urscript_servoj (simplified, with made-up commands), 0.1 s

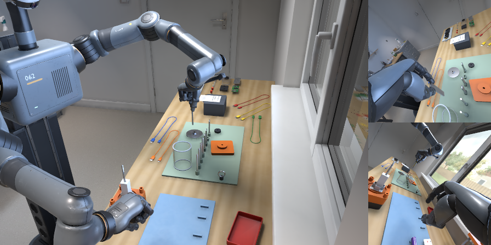R joints 64 35 -29 32 118 -86 -86, 694 -183 178, 4 49 -87, 8 86 50, 18, tips 17 23 123, 26 70 125, 6 44 75, -13 40 67. L joints 102 58 -113 66 -69 113 -14, 538 314 252, -4 5 -100, 86 -51 -6, 0, tips 16 -35 123, 25 -59 125, 6 -45 64, -13 -42 57. Torso joints 677. Base. Camera 1133 -595 797, -50 71 -49, 83 56 -3
right: servoj([1.1181, 0.6129, -0.5088, 0.5595, 2.0509, -1.5071, -1.5003])
right: rq_move(207)
right: set_thumb([0.017, 0.023, 0.123])
right: set_index([0.026, 0.070, 0.125])
right: set_middle([0.006, 0.044, 0.075])
right: set_ring([-0.013, 0.040, 0.067])
left: servoj([1.7792, 1.0198, -1.9802, 1.1454, -1.2102, 1.9737, -0.2363])
left: rq_move(254)
left: set_thumb([0.016, -0.035, 0.123])
left: set_index([0.025, -0.059, 0.125])
left: set_middle([0.006, -0.045, 0.064])
left: set_ring([-0.013, -0.042, 0.057])
set_torso([0.677])
set_base([0.000, 0.000, 0.0000])

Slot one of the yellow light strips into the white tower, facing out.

right: servoj([1.1188, 0.6117, -0.5085, 0.5567, 2.0505, -1.5078, -1.5019])
right: rq_move(208)
right: set_middle([0.006, 0.044, 0.076])
left: servoj([1.8117, 0.8978, -2.0283, 1.0736, -1.0274, 1.9894, -0.0712])
left: rq_move(255)
left: set_thumb([0.019, -0.047, 0.119])
left: set_index([0.023, -0.047, 0.120])
left: set_ring([-0.013, -0.041, 0.057])
